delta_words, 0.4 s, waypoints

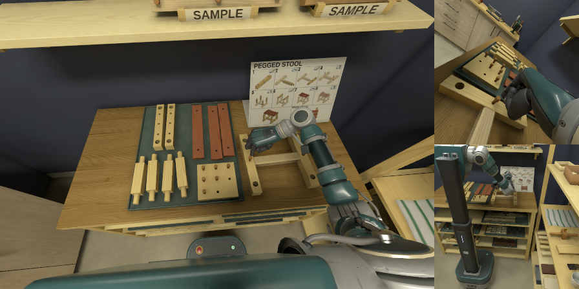R 140 623 332, -25 97 -7, -96 -26 -11, 0, tips 21 44 80, 17 48 124, 6 44 75, -10 40 67, -22 39 60. Base. Head -4 59. Camera 1584, 0 86 51, 100 0 0

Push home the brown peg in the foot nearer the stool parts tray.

R down 3 near 5 tipaway 2 tipright 7t501500501i499500500m500500501r500500500l500500500 B500500500
